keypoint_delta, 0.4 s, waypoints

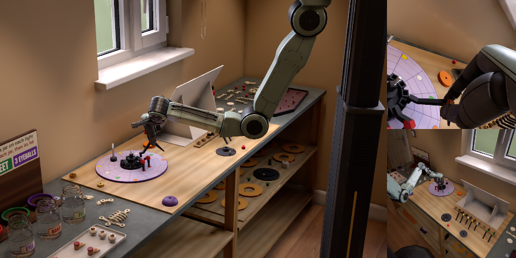R -160 863 2029, 7 96 26, -32 -23 92, 0, tips 20 44 148, 22 66 150, 8 54 76, -13 52 68. Base. Camera 979, 0 37 93, 100 -1 0

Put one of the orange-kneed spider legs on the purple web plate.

R500506498501501496499499504t502510497i502491496m500500500r500500500 B500500499
